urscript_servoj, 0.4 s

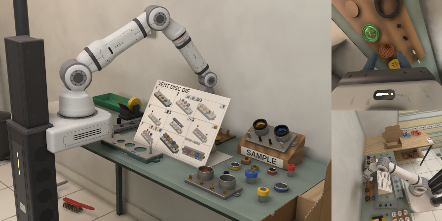R joints 22 52 91 0 37 -86, 606 -215 59, -1 1 -100, 90 -43 -1, 59. Torso joints 572. Base. Camera -839 -1476 740, 65 69 -30, 73 -68 2
servoj([0.3762, 0.9116, 1.5940, 0.0018, 0.6476, -1.5072])
rq_move(119)
set_torso([0.572])
set_base([0.000, 0.000, 0.0000])

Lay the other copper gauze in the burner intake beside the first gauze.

servoj([0.3782, 0.9648, 1.5873, 0.0019, 0.6011, -1.5092])
